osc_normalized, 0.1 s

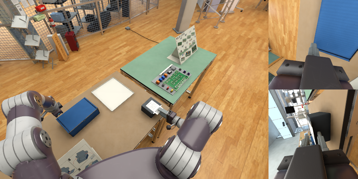R 420 -349 78, 85 48 -20, -17 -10 -98, 30. L 583 358 136, 30 16 -94, -79 -52 -34, 0. Base. Camera 17 -23 914, 61 -18 -77, -29 -96 0

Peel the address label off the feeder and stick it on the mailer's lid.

[0.001, 0.002, 0.000, 0.000, 0.000, 0.000, 0.46, 0.000, 0.000, 0.000, 0.000, 0.000, 0.000, 0.99, 0.000, 0.000, 0.000]
